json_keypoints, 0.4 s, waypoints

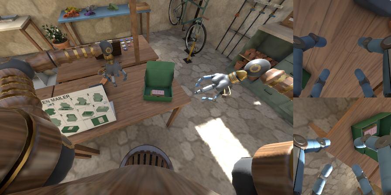R 566 -334 1001, 12 48 -87, 84 42 35, 80, tips 0 -50 179, 50 0 179, 0 50 179, -49 0 179. L 684 324 932, -1 -1 -100, -16 99 0, 100, tips 0 60 179, 60 0 179, 0 -60 179, -60 0 179. Base. Camera 108 6 1548, 56 6 -83, 10 -99 0
{"right": {"points": [551.3, -392.3, 1104.5, 524.2, -355.0, 982.9, 607.9, -313.3, 1018.1], "thumb": [0.0, -49.9, 178.9], "index": [49.7, 0.1, 179.2], "middle": [-0.1, 49.7, 178.9], "ring": [-49.3, -0.2, 178.6]}, "left": {"points": [685.1, 324.1, 1051.5, 674.3, 382.9, 931.3, 693.7, 264.2, 931.7], "thumb": [0.0, 59.9, 179.3], "index": [59.9, 0.4, 179.0], "middle": [0.1, -60.0, 178.9], "ring": [-60.2, 0.3, 179.0]}, "base": [0.0, 0.0, 0.000]}

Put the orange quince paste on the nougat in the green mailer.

{"right": {"points": [551.0, -392.1, 1103.2, 523.8, -354.8, 981.7, 607.5, -313.1, 1016.9], "thumb": [0.0, -49.4, 178.9], "index": [49.4, 0.1, 179.1], "middle": [-0.1, 49.3, 178.8], "ring": [-49.1, -0.2, 178.5]}, "left": {"points": [720.8, 416.5, 1040.3, 720.0, 478.5, 920.5, 721.2, 355.2, 920.2], "thumb": [0.0, 62.2, 179.3], "index": [62.0, 0.4, 179.0], "middle": [0.0, -61.8, 178.8], "ring": [-61.1, 0.3, 179.0]}, "base": [0.1, -0.1, 0.000]}
